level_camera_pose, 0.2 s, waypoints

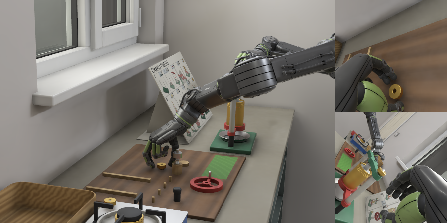R 304 381 2002, -44 80 -41, -36 -58 -73, 30, tips 15 25 124, 21 69 125, 4 70 125, -12 70 122, -28 72 109. L -7 558 1528, -1 100 0, 98 1 18, 40, tips 15 -19 124, 24 -74 125, 6 -74 125, -10 -40 66, -21 -39 60. Base. Camera 588, 1 25 97, 100 -2 0
R576595750456580459464442427030t500500500i500500500m500500500r500500500l500500500 L498640632499600500598501518040t500500500i500500500m500500500r500500500l500500500 B500500500

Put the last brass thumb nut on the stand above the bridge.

Ri500501500 L498640632500600500598500518040t499500500i500499500l500500499
